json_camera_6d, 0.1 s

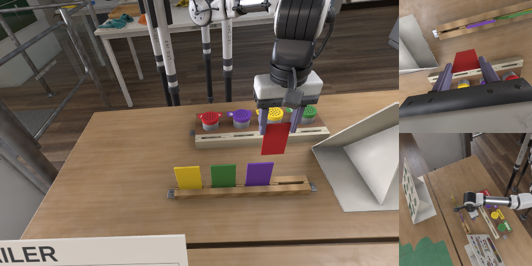R 172 -13 471, 9 73 68, -100 7 6, 55. Base. Camera 478, -9 -72 -68
{"arm": {"position": [0.172, -0.013, 0.471], "rotation": [0.001, 0.685, -0.728, -0.996, 0.069, 0.063], "gripper": 0.055}, "base": [0.000, 0.000, 0.000]}

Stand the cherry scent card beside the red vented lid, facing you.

{"arm": {"position": [0.134, -0.040, 0.503], "rotation": [0.002, 0.692, -0.721, -0.996, 0.064, 0.058], "gripper": 0.040}, "base": [0.000, 0.000, 0.000]}
